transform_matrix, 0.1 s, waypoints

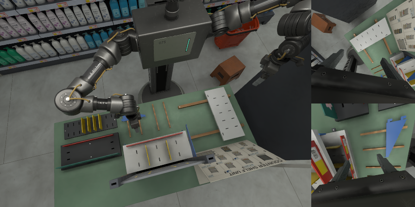R 414 -296 151, 20 -1 -98, -98 -7 -19, 80. L 381 379 429, 0 0 -100, 71 -70 0, 110. Base. Camera 667 -220 1109, -35 8 -93, 23 97 -1
right matrix: 0.069 -0.978 0.195 0.414 -0.997 -0.072 -0.010 -0.296 0.024 -0.194 -0.981 0.151; gripper: 0.080
left matrix: 0.705 0.710 0.000 0.381 0.710 -0.705 -0.001 0.379 -0.001 0.001 -1.000 0.429; gripper: 0.110
base: 0.000 0.000 0.000

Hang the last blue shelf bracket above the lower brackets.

right matrix: -0.094 -0.995 0.039 0.343 -0.969 0.082 -0.231 -0.313 0.227 -0.060 -0.972 0.083
left matrix: 0.712 0.703 -0.003 0.381 0.703 -0.712 0.004 0.380 0.000 -0.005 -1.000 0.427
base: 0.000 0.000 -0.001
